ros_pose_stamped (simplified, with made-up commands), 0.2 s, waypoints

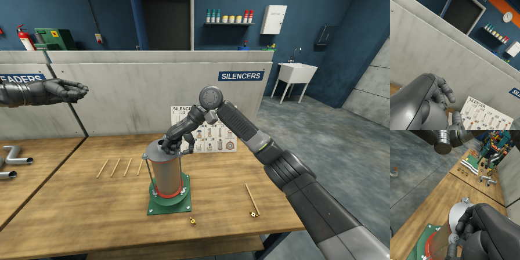R 454 19 286, -15 3 -99, 0 100 3, 13, tips 18 27 107, 17 67 108, 6 43 74, -10 41 65, -22 39 59. L 591 313 469, 32 -88 -34, -94 -34 0, 7, tips 18 -31 107, 18 -63 108, 7 -44 74, -10 -40 66, -22 -39 59. Base. Head -5 31. Camera 109 -6 626, 82 -8 -57, -9 -100 1
right_pose: {position: {x: 0.4543, y: 0.0185, z: 0.2859}, orientation: {x: -0.001, y: -0.997, z: -0.015, w: 0.077}}
right_gripper: {position: 0.0133}
right_thumb: {thumb_x: 0.0178, thumb_y: 0.0269, thumb_z: 0.1065}
right_index: {index_x: 0.0172, index_y: 0.0670, index_z: 0.1079}
right_middle: {middle_x: 0.0065, middle_y: 0.0433, middle_z: 0.0742}
right_ring: {ring_x: -0.0097, ring_y: 0.0412, ring_z: 0.0652}
right_little: {little_x: -0.0215, little_y: 0.0392, little_z: 0.0591}
left_pose: {position: {x: 0.5911, y: 0.3126, z: 0.4692}, orientation: {x: 0.671, y: -0.470, z: 0.469, w: 0.329}}
left_gripper: {position: 0.0073}
left_thumb: {thumb_x: 0.0177, thumb_y: -0.0312, thumb_z: 0.1066}
left_index: {index_x: 0.0183, index_y: -0.0631, index_z: 0.1083}
left_middle: {middle_x: 0.0066, middle_y: -0.0440, middle_z: 0.0739}
left_ring: {ring_x: -0.0097, ring_y: -0.0400, ring_z: 0.0661}
left_little: {little_x: -0.0216, little_y: -0.0394, little_z: 0.0593}
base: {forward: 0.0000, left: 0.0000, turn_left: 0.000}
head: {pan: -0.087, tilt: 0.547}

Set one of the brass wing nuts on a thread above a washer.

right_pose: {position: {x: 0.4544, y: 0.0187, z: 0.3028}, orientation: {x: -0.001, y: -0.997, z: -0.015, w: 0.077}}
right_thumb: {thumb_x: 0.0178, thumb_y: 0.0277, thumb_z: 0.1071}
right_index: {index_x: 0.0170, index_y: 0.0669, index_z: 0.1078}
right_middle: {middle_x: 0.0065, middle_y: 0.0434, middle_z: 0.0744}
right_ring: {ring_x: -0.0097, ring_y: 0.0405, ring_z: 0.0653}
right_little: {little_x: -0.0213, little_y: 0.0392, little_z: 0.0592}
left_pose: {position: {x: 0.5910, y: 0.3126, z: 0.4692}, orientation: {x: 0.671, y: -0.470, z: 0.469, w: 0.330}}
left_gripper: {position: 0.0074}
left_thumb: {thumb_x: 0.0175, thumb_y: -0.0307, thumb_z: 0.1068}
left_index: {index_x: 0.0190, index_y: -0.0635, index_z: 0.1085}
left_middle: {middle_x: 0.0066, middle_y: -0.0440, middle_z: 0.0740}
left_ring: {ring_x: -0.0097, ring_y: -0.0400, ring_z: 0.0656}
left_little: {little_x: -0.0214, little_y: -0.0395, little_z: 0.0593}
base: {forward: 0.0000, left: -0.0002, turn_left: 0.000}
head: {pan: -0.086, tilt: 0.547}
